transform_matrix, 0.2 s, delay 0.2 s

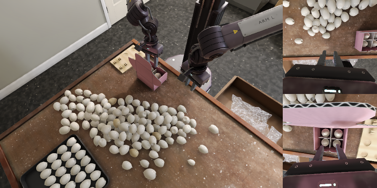R 456 2 877, 14 15 -98, 8 -99 -14, 41. L 478 247 934, 3 0 -100, -20 -98 -1, 24. Base. Camera 879 381 1590, -31 -37 -88, -67 74 -7
right matrix: 0.987 0.079 0.138 0.456 0.058 -0.987 0.150 0.002 0.148 -0.140 -0.979 0.877; gripper: 0.041
left matrix: 0.980 -0.199 0.030 0.478 -0.199 -0.980 0.003 0.247 0.029 -0.009 -1.000 0.934; gripper: 0.024
base: 0.000 0.000 0.000

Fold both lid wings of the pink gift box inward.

right matrix: 0.814 0.512 0.274 0.457 0.464 -0.857 0.223 -0.071 0.349 -0.055 -0.935 0.935
left matrix: 0.836 -0.540 0.098 0.491 -0.541 -0.841 -0.018 0.210 0.092 -0.038 -0.995 0.940
